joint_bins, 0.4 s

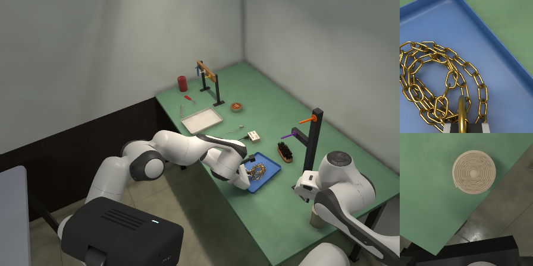R joints 56 -79 -65 161 -64 82 -126, 383 -403 209, 9 5 -100, -25 -97 -7, 80. L joints 21 49 24 94 80 8 65, 629 -108 35, 25 -66 -71, -93 -36 0, 4. Camera -316 -240 1201, 70 26 -67, 23 -96 -13

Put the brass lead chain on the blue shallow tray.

128 128 128 128 128 128 128 255 127 131 129 126 130 127 125 0
